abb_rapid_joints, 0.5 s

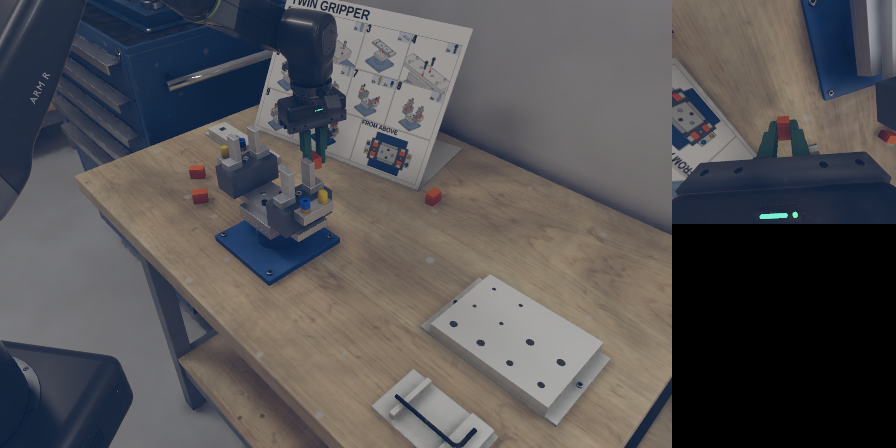R joints 17 62 58 0 60 124, 654 -256 868, 0 0 -100, -62 78 0, 16. Torso joints 494. Base. Camera -166 -437 1386, 77 13 -63, 16 -99 -1
MoveAbsJ [17.5,62.3,58.2,-0.1,59.5,124.2], vmax, fine, tool0;
g_MoveTo 16.1;
Set_torso [493.7];
Set_base [0.0,0.0,0.0];

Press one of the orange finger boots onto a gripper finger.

MoveAbsJ [17.5,59.1,58.9,0.1,61.9,122.4], vmax, fine, tool0;
g_MoveTo 0.0;
